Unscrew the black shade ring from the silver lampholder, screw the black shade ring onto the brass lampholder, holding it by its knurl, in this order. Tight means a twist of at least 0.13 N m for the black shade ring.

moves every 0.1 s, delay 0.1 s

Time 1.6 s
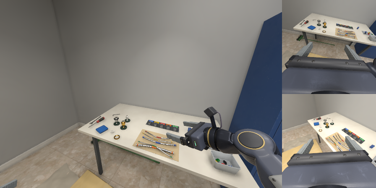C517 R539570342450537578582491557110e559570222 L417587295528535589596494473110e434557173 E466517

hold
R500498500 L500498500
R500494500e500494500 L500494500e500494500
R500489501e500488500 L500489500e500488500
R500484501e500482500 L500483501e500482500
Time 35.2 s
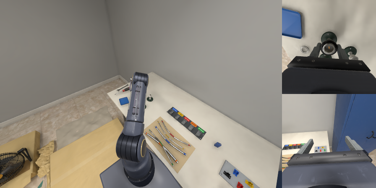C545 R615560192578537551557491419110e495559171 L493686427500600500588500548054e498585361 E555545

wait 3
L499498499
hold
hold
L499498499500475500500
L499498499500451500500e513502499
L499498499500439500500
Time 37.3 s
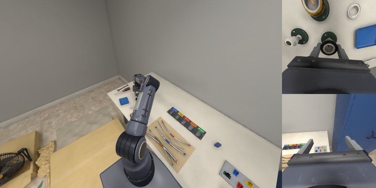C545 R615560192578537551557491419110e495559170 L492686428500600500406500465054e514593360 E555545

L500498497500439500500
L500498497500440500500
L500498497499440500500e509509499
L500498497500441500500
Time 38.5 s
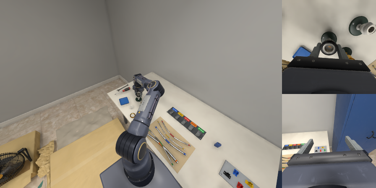C545 R615560192578537551557491419110e495559171 L492685427500600500589500455066e522601360 E555545

L500499499500504499500
L500499499500525499500
L499499499500547500500e497497501
L500499499500558500500
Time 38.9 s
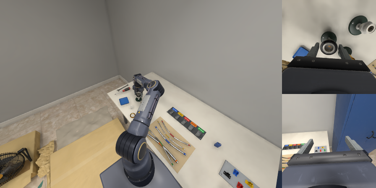C545 R615560192578537551558491419110e495559171 L492685427500600500568500427066e521600360 E555545

L500499499500560500500
L500499500501560500500
L500499499501559500500e495494501
L500499499500561500500
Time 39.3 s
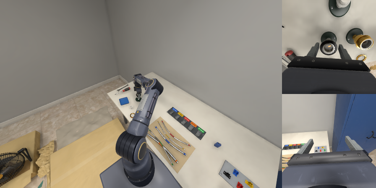C545 R615560192578537551557491419110e495559171 L492685428500600500499500400066e519597360 E555545

L500499499500561500500
L500498499500561500500
L500498499500560500500e493494501
L499498499500561500500
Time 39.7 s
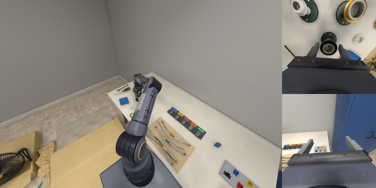C545 R615560192578537551558491419110e495559171 L492685428500600500415500448066e515593360 E555545

L499499499500560500500
L500499499500561500500
L500499499500560500500e493495500
L500499499500561500500
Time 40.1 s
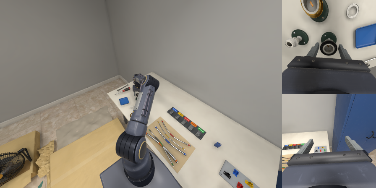C545 R615560192578537551558491419110e495559171 L492685428500600500405500532066e511590361 E555545

L501499499500561499500
L500498500501560499500
L499499499501559500500
L500499499500561500500e491496500
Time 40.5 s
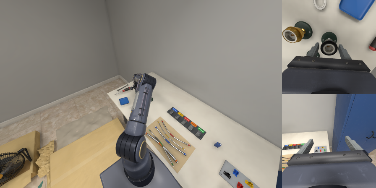C545 R615560192578537551558491419110e495559171 L492685428500600500465500594066e506587361 E555545

L500499499500561500500
L501499499501560500500
L500498499501561500500
L500498499500560500500
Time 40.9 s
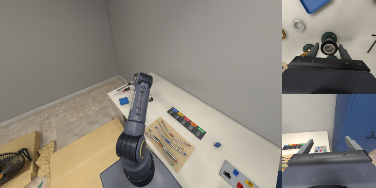C545 R615560192578537551558491419110e495559171 L492685428500600500542500591066e501586361 E555545

L500499499500556500483e491498500
L500499499500535500500
L500499499500514500500
hold
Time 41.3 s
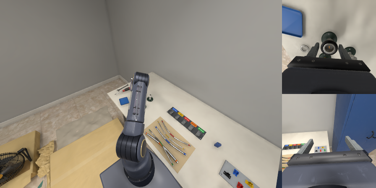C545 R615560192578537551558491419110e495559171 L492685427500600500588500548065e498585361 E555545

hold
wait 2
L499499499500499500493
hold
hold
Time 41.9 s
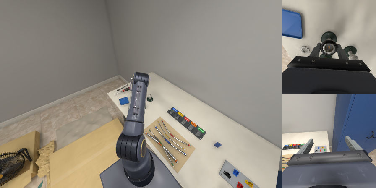C545 R615560192578537551557491419110e495559171 L492685428500600499588500547054e498585361 E555545

L499499499500476500500
L499499499500451500500
L499499499500439500500
L499499499500439500500e515504499
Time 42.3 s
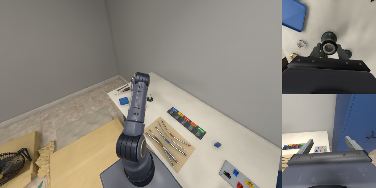C545 R615560192578537551557491419110e495559171 L492685428500600500558500581054e501586361 E555545

L499499498500440501500
L499499498500439501500
L499499498500439500500
L499499498499439500500
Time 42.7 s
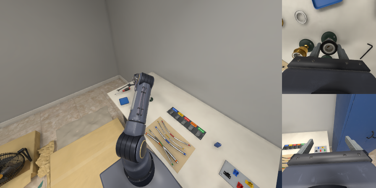C545 R615560192578537551557491419110e495559170 L492685428500600500474500596054e506588361 E555545

L499499498499440500500e512507499
L499499498499439500500
L499499498499440500500
L499499498499439500500
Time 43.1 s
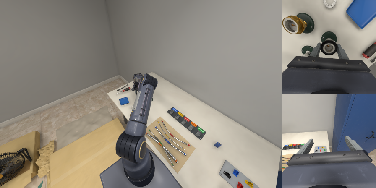C545 R615560192578537551557491419110e495559171 L492685428500600500409500542054e511590361 E555545

L499499498499438500500e512509499
L499499498499439500500
L499499498500440500500
L499499498500440500500
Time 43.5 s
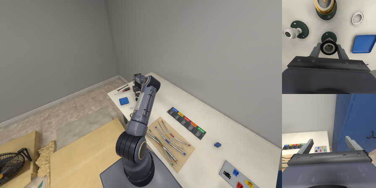C545 R615560192578537551557491419110e494559171 L492685428500600500411500455054e515593360 E555545

L499499498500439500500e510509499
L500499498500439500500
L500499498499439500500
L500499498499439500500
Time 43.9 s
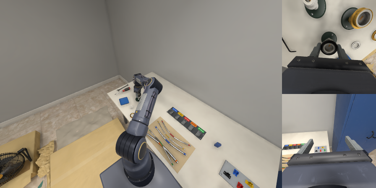C545 R615560192578537551558491419110e495559171 L492685428500600500479500402054e518596360 E555545

L499499498500440500500e508508499
L499499498499439500500
L499499498499439500500
L499499498499443500512
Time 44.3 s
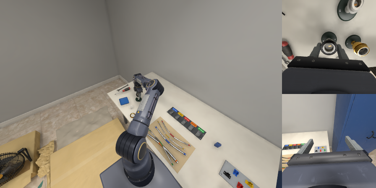C545 R615560192578537551557491419110e495559171 L492685428500600500571500430054e521599360 E555545

L500499498499465500500e504507500
hold
L500499499500498500500
L500499499500504500500
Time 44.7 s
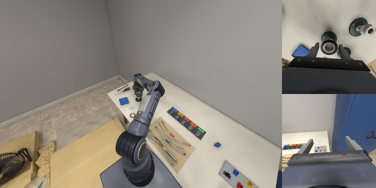C545 R615560192578537551557491419110e495559171 L492685427500600500589500455066e522601360 E555545

L500499499500525500500
L500499499500548500500
L500499499500559500500e495494501
L500499499500559500500
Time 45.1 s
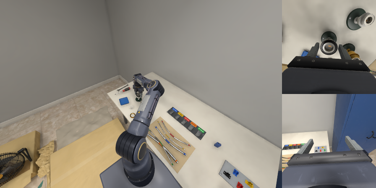C545 R615560192578537551557491419110e495559171 L492685427500600500560500420066e521599360 E555545

L500499499500561499500
L500499500500562499500e492493501
L500499500501560500500
L500499499501560500500
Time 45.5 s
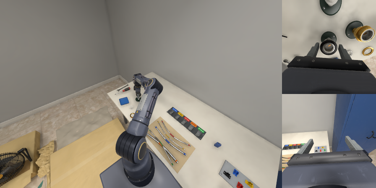C545 R615560192578537551558491419110e495559171 L492685428500600500476500403066e518596360 E555545

L500498499500561500500e493493500
L500499498500561500500
L500499499500559500500
L499499499500559500500
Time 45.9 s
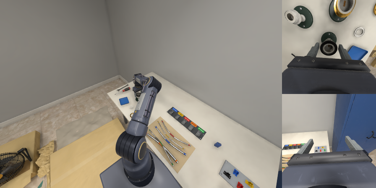C545 R615560192578537551558491419110e495559171 L492685427500600500409500458066e514592360 E555545

L499499499500560500500e492494501
L500498499500561500500
L500499499500560500500
L500499499500561500500
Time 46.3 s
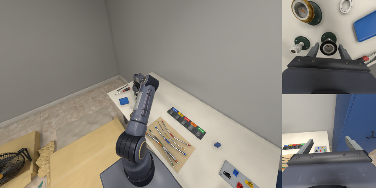C545 R615560192578537551557491419110e495559171 L492685427500600500410500543066e510590361 E555545

L500498499501560499500e491495501
L500499499501561499500
L500499499500560500500
L500499499500561500500
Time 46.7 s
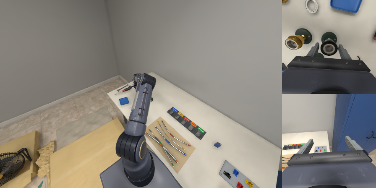C545 R615560192578537551558491419110e495559171 L492685427501600500476500597066e505587361 E555545

L500499499501561500500
L500498499501561500500
L500499499500561500500e490497500
L500499499500556500483
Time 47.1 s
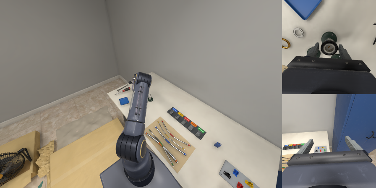C545 R615560192578537551558491419110e495559171 L492685428500600500570500572066e500585361 E555545

L500499499500535500500
hold
hold
L500499499501500500500
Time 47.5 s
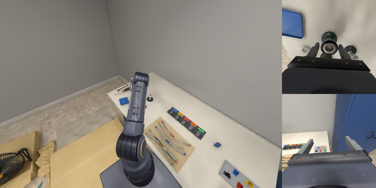C545 R615560192578537551557491419110e495559171 L493685428500600500588500547054e498585361 E555545

hold
L499499499500500500500
L499499499500500500493
hold
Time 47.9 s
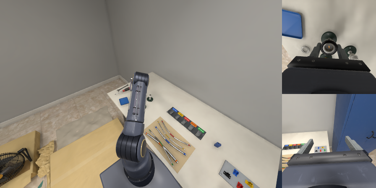C545 R615560192578537551557491419110e495559171 L492685428500600500589500546054e498585361 E555545

hold
L499499499500476500500
L499498499500451500500
L499498499500440500500e514504499
L499498499500439500500
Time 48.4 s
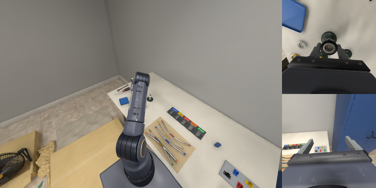C545 R615560192578537551557491419110e495559171 L492685428500600500561500580054e501586361 E555545

L499498498500439500500
L499498498500440500500
L499498498499441500500
L499497498499440500500e514507500
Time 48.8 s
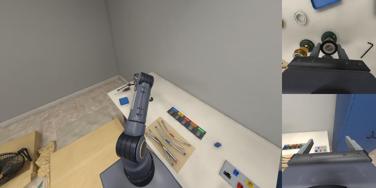C545 R615560192578537551558491419110e495559170 L493684428500600500477500597054e506587361 E555545

L499497498499441500500
L499497498499440500500
L499497498499441500500
L499497498499439500500
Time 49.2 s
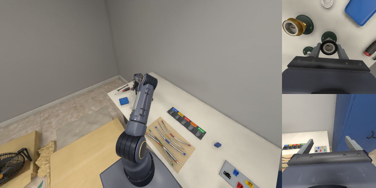C545 R615560192578537551557491419110e495559170 L492684428500600500412500547054e511590360 E555545

L499497497499439500500e512508499
L499497497500441500500
L499497497500441500500
L499497497499440500500
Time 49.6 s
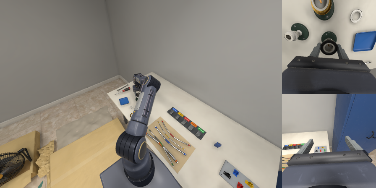C545 R615560192578537551557491419110e495559170 L492684428500600500407500462054e515593360 E555545

L500497498499440500500
L500497498500441500500e509508499
L500497498500439500500
L500497498499441500500
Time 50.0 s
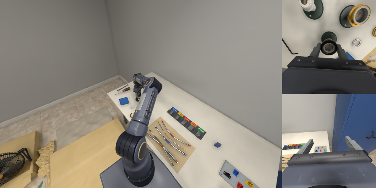C545 R615560192578537551557491419110e495559170 L492684428500600500470500405054e518596360 E555545

L500497498500441500500e508508499
L500497498500440500500
L500497498499442500500
L500497498499441500500
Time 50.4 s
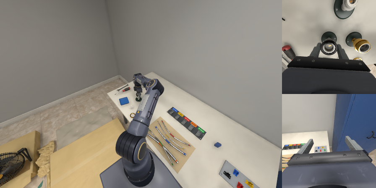C545 R615560192578537551557491419110e495559170 L492684428500600500562500422054e521599359 E555545

L500497498499441500500e506510500
L500498499500444500500
L500499499500464500500
L500499499500487500500
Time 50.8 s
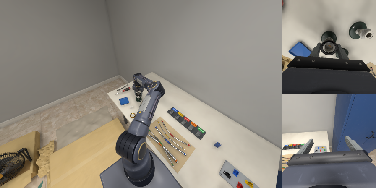C545 R615560192578537551557491419110e495559171 L492684428500600500598500480054e523602359 E555545

hold
hold
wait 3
L500500499
hold
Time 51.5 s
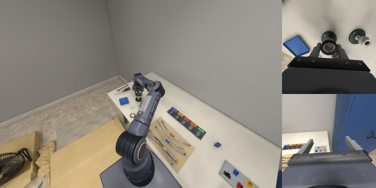C545 R615560192578537551557491419110e495559171 L492684428500600500599500485054e523602360 E555545

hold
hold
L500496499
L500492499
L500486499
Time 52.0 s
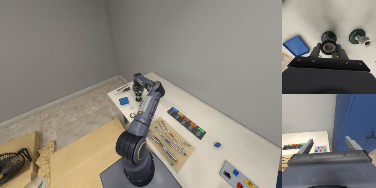C545 R615560192578537551557491419110e495559171 L492683427500600500599500485054e523601359 E555545

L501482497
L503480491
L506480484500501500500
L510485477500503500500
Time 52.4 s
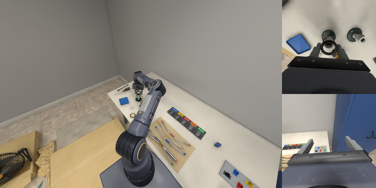C545 R615560192578537551557491419110e495559171 L494675424500600500599500484055e526595356 E555545

L512492473500503500500e522485482
L513498470500503500500
L513501470500504500500
L513503471499504500500
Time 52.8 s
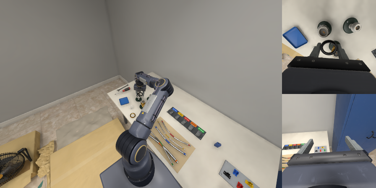C545 R615560192578537551557491419110e495559171 L498674414501600501598500480054e534588348 E555545

L512504473499503500500
L509506478
L507507482500501500500
L505507488
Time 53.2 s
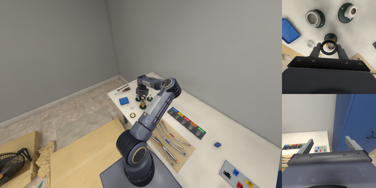C545 R615560192578537551557491419110e495559171 L503676403501600500597499476054e539584343 E555545

L502505494
L501502497
L500500499
hold
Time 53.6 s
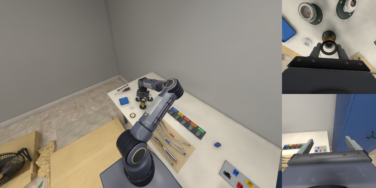C545 R615560192578537551557491419110e495559171 L504678402501600500597499476054e540585342 E555545

hold
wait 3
L500503499500489500500
L500507499500478501500e507512500
L499509499500476501500e507514501
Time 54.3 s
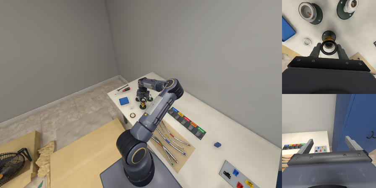C545 R615560192578537551557491419110e495559171 L504679402500600500599500486054e541587342 E555545

L500509499500480500500e505511501
L500507499501488500500
L499506499
L500504499
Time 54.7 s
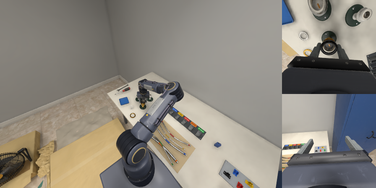C545 R615560192578537551557491419110e495559171 L504683402499600500599500510054e543590343 E555545

L500503500
L500503500
L499503499
hold
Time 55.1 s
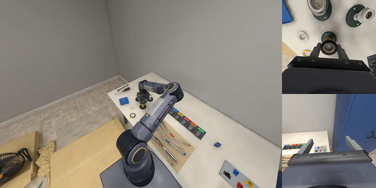C545 R615560192578537551557491419110e495559171 L504684402500600500599500510054e543591343 E555545

hold
L499501499500524500500
L499502499499548500500
L499502499499560500500e491490503
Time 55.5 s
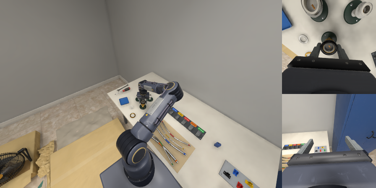C545 R615560192578537551558491419110e495559171 L504684402500600500594500467054e541588344 E555545

L500501499500560500500
L500501499500561500500
L500502499500561500500e488488503
L500501499500560500500
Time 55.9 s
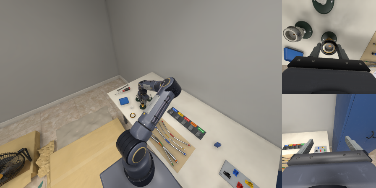C545 R615560192578537551558491419110e495559171 L504684402500600501544501410054e537583345 E555545

L500501499499559500500
L500501499499560500500
L500501499500560500500e485489504
L500501499499560500500
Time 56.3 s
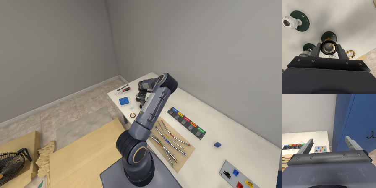C545 R615560192578537551558491419110e495559171 L504684402500600501450500414054e530577346 E555545

L500501498499560500500
L500501498499559500500
L500501498499560500500e482491504
L500501498499559500500
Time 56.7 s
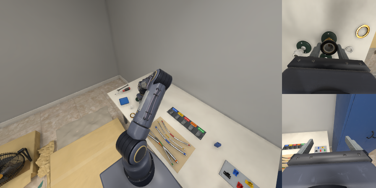C545 R615560192578537551558491419110e495559171 L504685402500600501401500483054e522573347 E555545

L500501498499559500500
L500501498499560500500
L500501498500560500500e482494503
L499501498500560500500
